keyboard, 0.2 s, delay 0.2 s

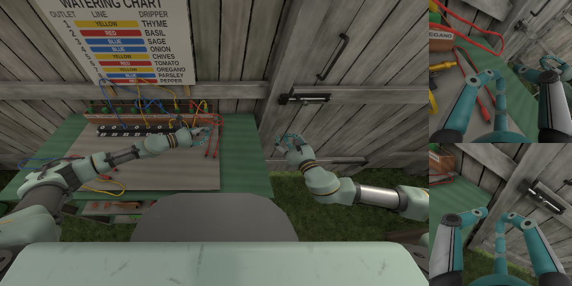R 301 470 382, -10 23 97, 99 0 10, 17, tips 0 -34 146, 8 4 147, -7 3 146. L -36 504 442, 85 21 48, 35 -91 -24, 17, tips 0 33 147, 8 -4 147, -6 -3 146. Base. Head 0 53. Camera 632, 0 80 60, 100 0 0

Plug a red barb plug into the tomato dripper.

R> x1 L> a3 f1 s1 i2 e8 j12 x1
